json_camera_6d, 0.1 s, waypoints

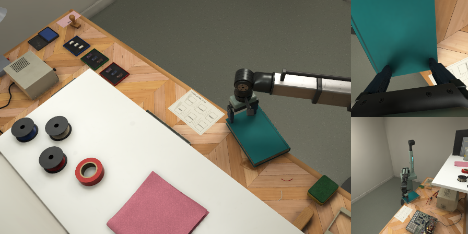R 276 -9 1511, 12 57 81, -92 36 -12, 93. Camera 1297, -13 -57 -81
{"arm": {"position": [0.276, -0.009, 1.511], "rotation": [0.362, 0.733, -0.576, -0.924, 0.364, -0.118], "gripper": 0.093}}

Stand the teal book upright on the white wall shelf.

{"arm": {"position": [0.278, -0.028, 1.506], "rotation": [0.403, 0.687, -0.605, -0.914, 0.341, -0.222], "gripper": 0.057}}
